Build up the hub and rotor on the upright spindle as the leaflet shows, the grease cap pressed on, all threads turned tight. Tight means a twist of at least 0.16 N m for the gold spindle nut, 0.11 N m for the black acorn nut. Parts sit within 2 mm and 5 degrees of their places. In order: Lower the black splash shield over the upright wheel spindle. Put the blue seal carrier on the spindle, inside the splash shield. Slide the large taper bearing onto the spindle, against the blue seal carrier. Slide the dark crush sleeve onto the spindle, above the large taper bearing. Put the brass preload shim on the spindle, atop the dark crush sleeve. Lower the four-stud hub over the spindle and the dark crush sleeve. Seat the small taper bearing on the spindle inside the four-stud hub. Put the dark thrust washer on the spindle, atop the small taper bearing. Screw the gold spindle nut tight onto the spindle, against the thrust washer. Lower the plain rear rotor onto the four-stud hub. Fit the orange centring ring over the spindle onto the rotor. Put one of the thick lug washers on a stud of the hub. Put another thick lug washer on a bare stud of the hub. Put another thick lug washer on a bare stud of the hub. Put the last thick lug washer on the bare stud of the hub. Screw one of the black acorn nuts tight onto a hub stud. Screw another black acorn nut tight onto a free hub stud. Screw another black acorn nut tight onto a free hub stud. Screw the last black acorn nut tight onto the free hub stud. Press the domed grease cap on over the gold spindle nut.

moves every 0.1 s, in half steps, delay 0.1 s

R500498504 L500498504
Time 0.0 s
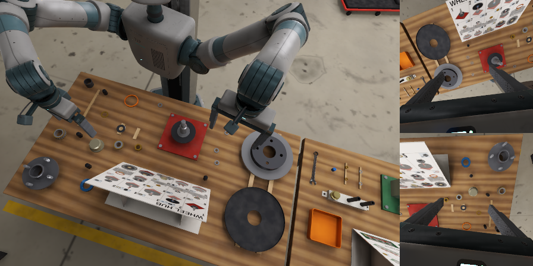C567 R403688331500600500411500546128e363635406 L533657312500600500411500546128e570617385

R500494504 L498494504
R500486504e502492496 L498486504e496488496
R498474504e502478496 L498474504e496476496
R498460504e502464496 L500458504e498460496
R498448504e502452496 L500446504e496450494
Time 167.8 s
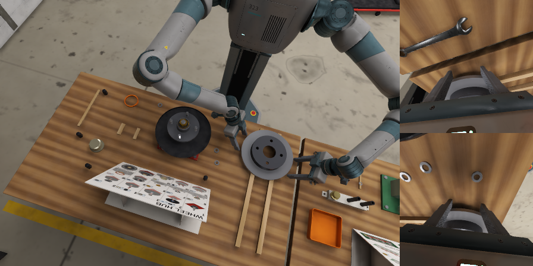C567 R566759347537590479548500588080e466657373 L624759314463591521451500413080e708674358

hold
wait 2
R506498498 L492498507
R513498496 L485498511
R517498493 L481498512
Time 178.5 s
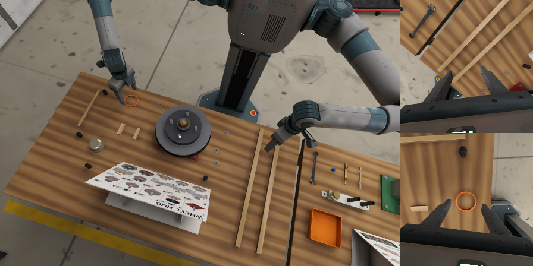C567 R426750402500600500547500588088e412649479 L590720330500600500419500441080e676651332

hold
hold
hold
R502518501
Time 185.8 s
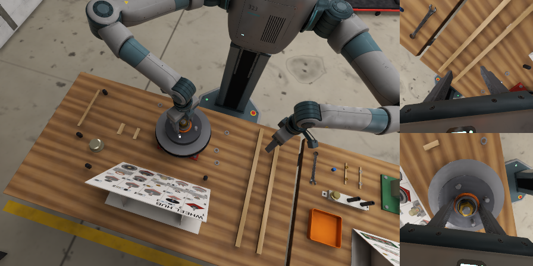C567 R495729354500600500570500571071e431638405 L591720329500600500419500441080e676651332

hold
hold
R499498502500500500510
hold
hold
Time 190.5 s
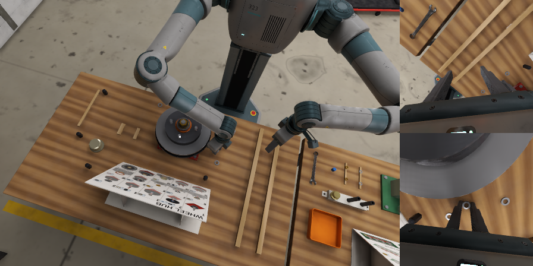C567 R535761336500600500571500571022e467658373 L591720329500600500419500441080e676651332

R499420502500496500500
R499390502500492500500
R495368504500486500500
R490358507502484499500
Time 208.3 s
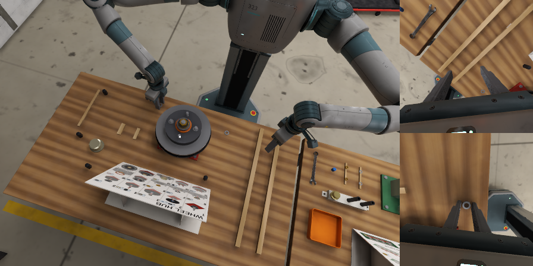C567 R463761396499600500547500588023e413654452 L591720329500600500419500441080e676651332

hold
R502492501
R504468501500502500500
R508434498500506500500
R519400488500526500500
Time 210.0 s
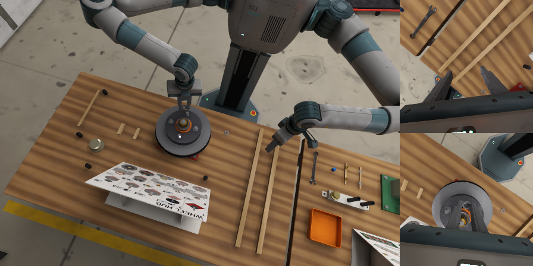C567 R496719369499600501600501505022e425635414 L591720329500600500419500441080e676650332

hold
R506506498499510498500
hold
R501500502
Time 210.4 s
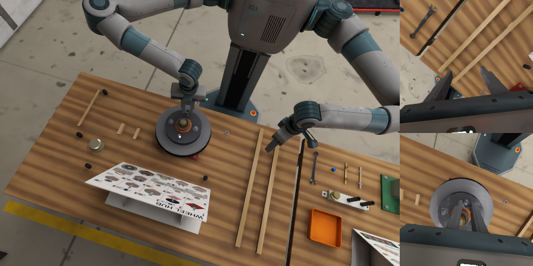C567 R499722367499600501600501491022e428636409 L591720329500600500419500441080e676650332

hold
hold
R499504502498500501500
R499510502
R499512504
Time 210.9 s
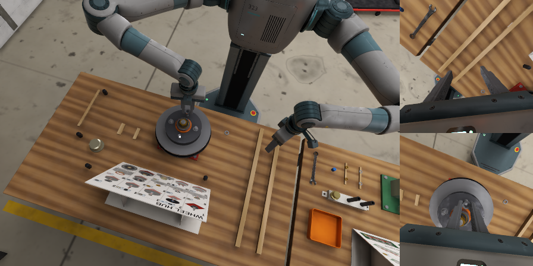C567 R499722367499600501600501491022e428637410 L591720329500600500419500441080e676650332

R501510502
R501508502
R501506502
R501504502
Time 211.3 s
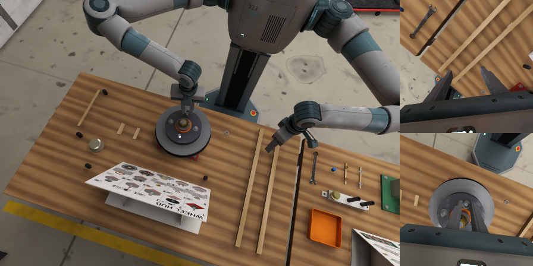C567 R499724367499600500600501491022e428638410 L591720329500600500419500441080e676650332

R501504502
R501506502
R501510502
R501516502
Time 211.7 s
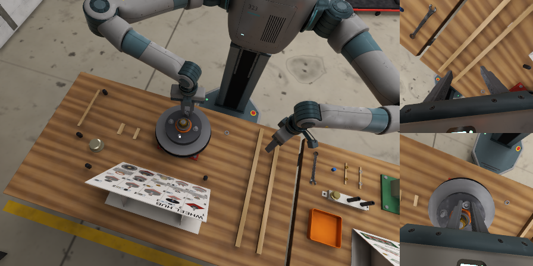C567 R499725367499600500600501491022e428639409 L591720329500600500419500441080e676650332

R501522504
R501524504
R501522502
hold
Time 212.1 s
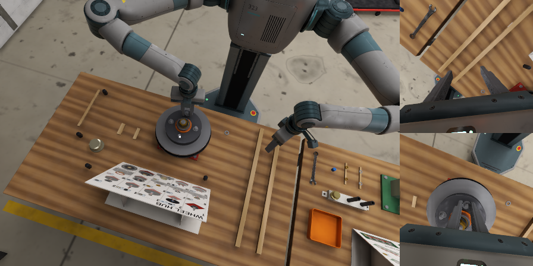C567 R499729367499600500600501491022e428641409 L591720329500600500419500441080e676650332

hold
hold
hold
hold
R501500502500500500511
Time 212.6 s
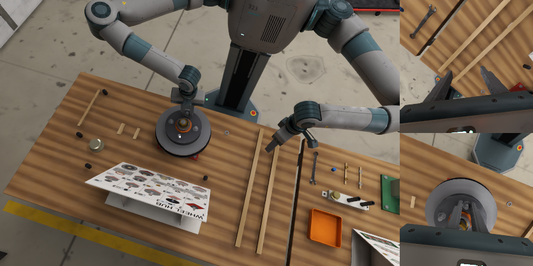C567 R499730367499600500600501491022e428642409 L591720329500600500419500441080e676650332

hold
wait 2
R501496502
R501478502e502482499
R501454502
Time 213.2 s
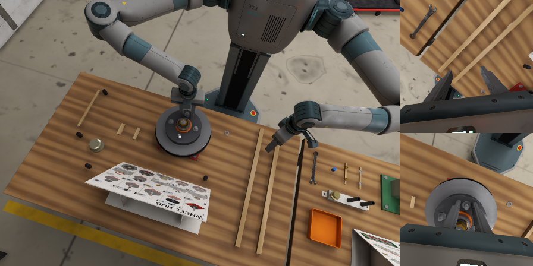C567 R499730367499600500600501491033e428642409 L591720329500600500419500441080e676650332

R503424503
R509410502
R543434497
R581470490e552478430
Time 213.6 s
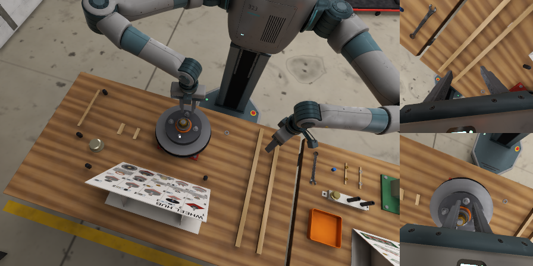C567 R499719367499600500600501491033e428636410 L591720329500600500419500441080e676650332

R612504485e574492400
R630520481500500500506
R635532482
R635538484
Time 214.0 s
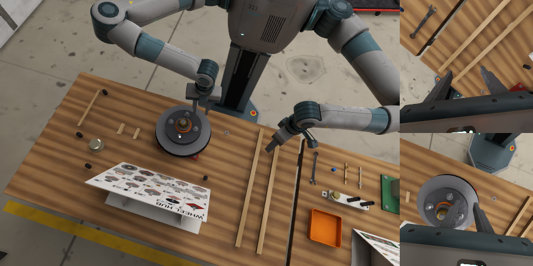C567 R516719364499600500600501491039e437633397 L591720329500600500419500441080e676650332

R631550485
R623562486e605548412
R611578487e602560423
R597592489e590568437 Le496502499
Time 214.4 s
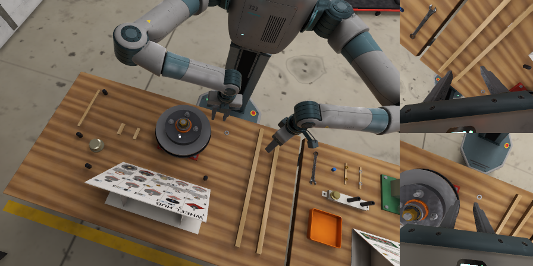C567 R536727361499600500600501491039e454638381 L591720329500600500419500441080e676650332

R575598492e572574455
R553598496e552576472
R531588499e533568484
R515574502e517556493
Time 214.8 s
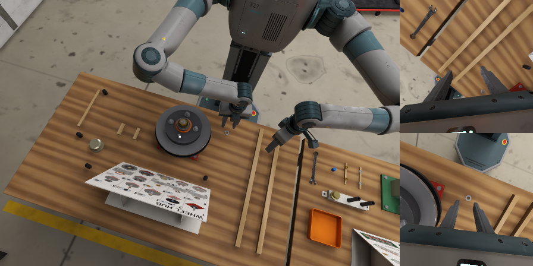C567 R548742360499600501600501491039e467649372 L591720329500600500419500441080e676650332

R504548501498500499500
hold
hold
hold
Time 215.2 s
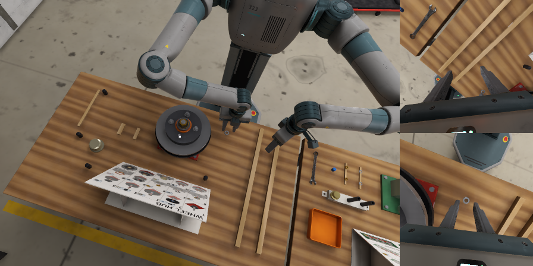C567 R549750359499600500600501491039e470656371 L591720329500600500419500441080e676651332

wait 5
R497498503
hold
hold
hold
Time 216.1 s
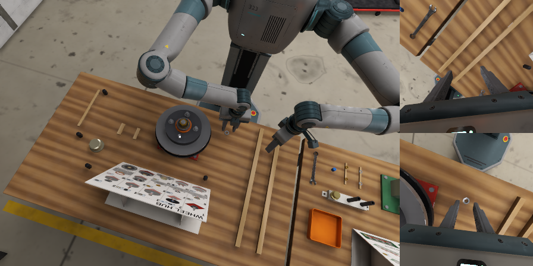C567 R549750359499600500600500491039e469656371 L591720329500600500419500441080e676651332

hold
R499520502
R501540502
R501552502
R501548502501500498500
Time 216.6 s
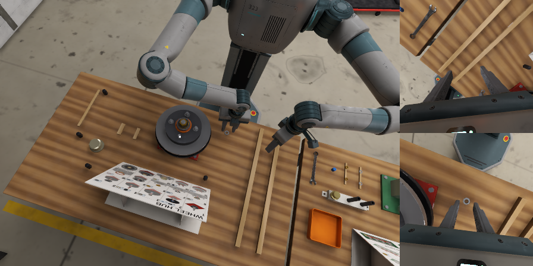C567 R548753359499600500600501491039e469658371 L591720329500600500419500441080e676651332

R500540500
R499530502
R499520502
hold
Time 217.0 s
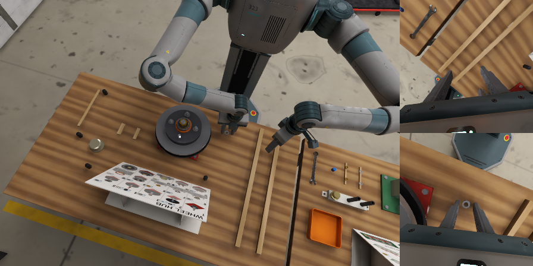C567 R549760359500600500600500491039e470663372 L591720329500600500419500441080e676651332

hold
hold
R499498502
hold
R499498502498500501461
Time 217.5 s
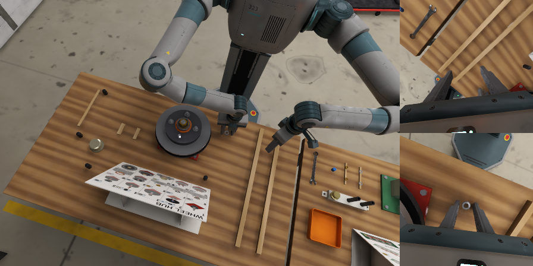C567 R549761359500600500600500491039e470664372 L591720329500600500419500441080e676651332

hold
hold
R499498502500500500500
R499494502
R499470502
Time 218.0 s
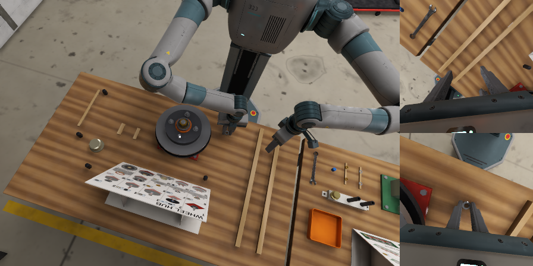C567 R549761359500600500600500491023e470664372 L591720329500600500419500441080e676651332

R499442502e495458497
R498408501e493434496
R496384501e483414499
R487368498
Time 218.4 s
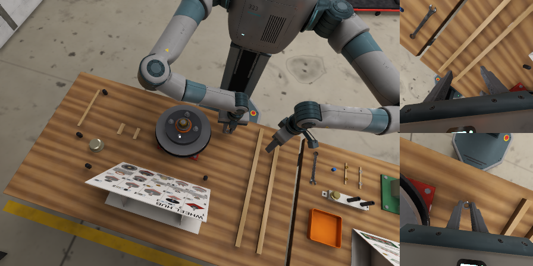C567 R548752359500600500600500491023e469656372 L591720329500600500419500441080e676651332

R475362495
R457364490
R443372486
R420386478
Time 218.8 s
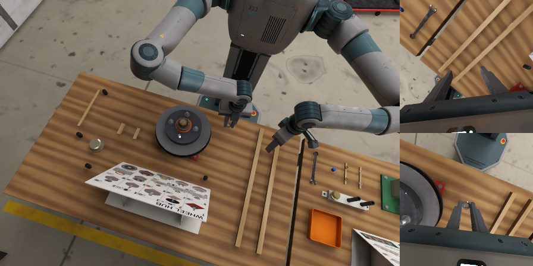C567 R546734358500600500600500491023e465645373 L592720329500600500419500441080e676651332

R404404473e424438559
R387426465e418454567
R377446460e420470568
R368466459e423490569
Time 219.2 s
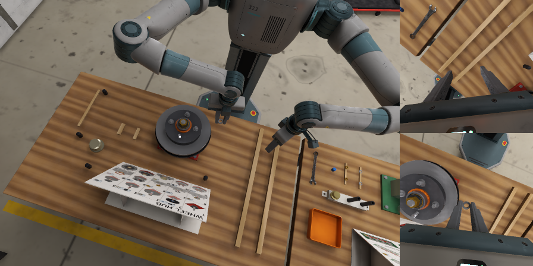C567 R530717353501600500600499491023e450633385 L591720329500600500419500441080e676651332

R364480458e429500568
R364492458500500500500e434506566
R366502457
R376516463
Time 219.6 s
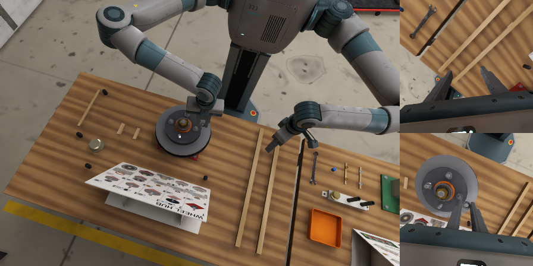C567 R512714347501600500600499491023e441633393 L591720329500600500419500441080e676651332

R392528468
R420542478
R450546486
R473536494
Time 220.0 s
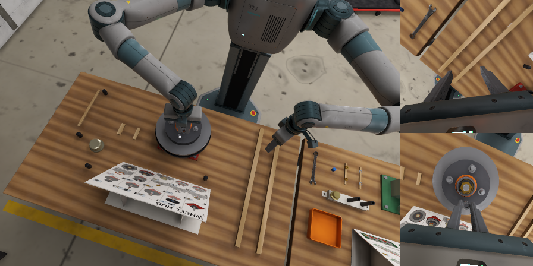C567 R493718341501600501600499491023e434637401 L591720329500600500419500441080e676651332

hold
hold
hold
hold
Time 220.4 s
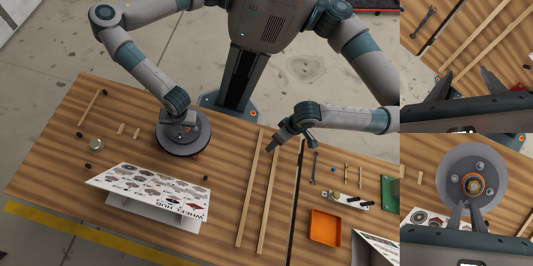C567 R490722340501600500600499491023e433639402 L591720329500600500419500441080e676651332

hold
hold
R502498501
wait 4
R502502501
R502508499
